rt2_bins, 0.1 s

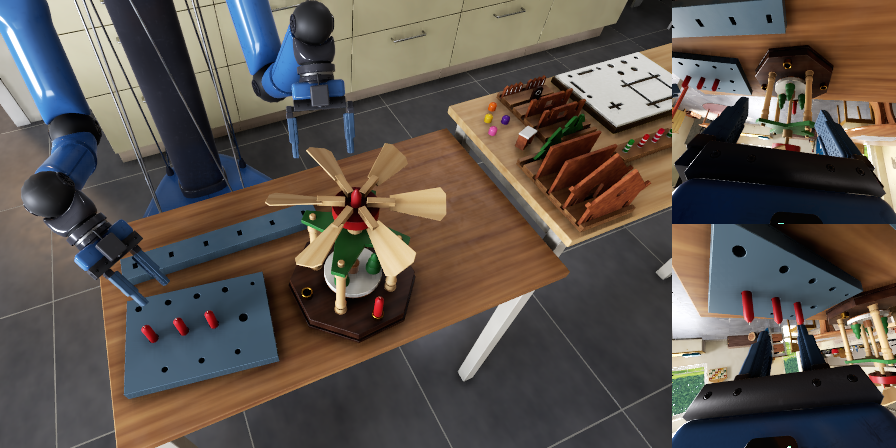R 665 -135 834, 65 42 -64, -54 84 1, 38. L 555 237 931, 60 -18 -78, 28 96 0, 94. Base. Camera 1143 15 1512, -56 24 -79, 40 92 -1

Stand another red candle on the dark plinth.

0 133 140 125 126 132 113 153 128 128 128 128 128 128 0 128 128 128
